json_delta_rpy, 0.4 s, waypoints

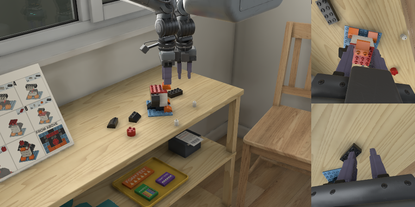R 340 -180 82, 0 0 -100, -71 -71 0, 30. L 298 -26 130, 1 1 -100, -77 64 0, 40. Base. Camera -604 937 719, 63 -62 -47, -72 -70 -3

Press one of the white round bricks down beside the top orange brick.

{"right": {"position": {"x": -0.1, "y": 0.1, "z": -0.1}}, "left": {"position": {"x": -56.7, "y": 34.1, "z": -0.7}, "rotation": {"roll": -0.4, "pitch": 0.2, "yaw": 31.2}, "grip": 0.32}, "base": {"forward": 0.1, "left": -0.1, "turn_left": 0.0}}
